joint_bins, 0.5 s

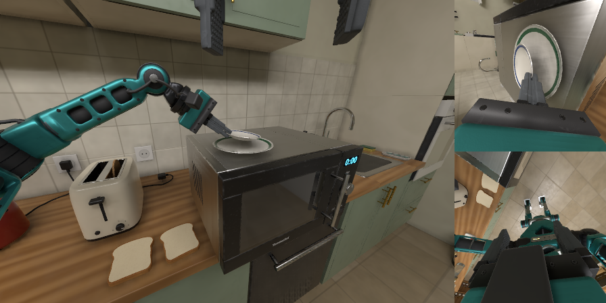R joints 164 -5 -115 58 -13 110 -120, 279 50 489, 0 0 -100, 0 -100 0, 94. L joints 104 60 -74 101 -75 63 -97, 525 184 343, 54 -58 -60, -35 50 -79, 2. Torso joints 223. Camera 127 32 438, 88 32 -34, 34 -94 0

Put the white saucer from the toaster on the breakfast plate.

128 128 128 128 128 128 128 255 120 128 125 133 121 120 130 38 128
